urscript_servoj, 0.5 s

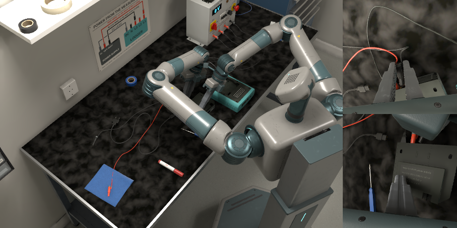R joints 109 10 -106 109 -74 41 -109, 469 176 61, -7 52 -85, 35 -79 -51, 0. L joints 106 28 -109 100 -83 94 74, 597 199 27, -3 30 -95, 9 -95 -30, 15. Torso joints 636. Base. Camera -600 790 1501, 59 -25 -77, -42 -91 -3
servoj([1.8941, 0.1698, -1.8572, 1.9019, -1.2839, 0.7126, -1.9019]) # right
rq_move(255) # right
servoj([1.8424, 0.4934, -1.9020, 1.7463, -1.4476, 1.6342, 1.2898]) # left
rq_move(225) # left
set_torso([0.636])
set_base([0.000, 0.000, 0.0000])

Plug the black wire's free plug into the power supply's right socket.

servoj([1.8875, 0.1593, -1.8732, 1.8993, -1.3036, 0.7036, -1.8906]) # right
servoj([1.8369, 0.4911, -1.9012, 1.7697, -1.4489, 1.6298, 1.3165]) # left
rq_move(254) # left
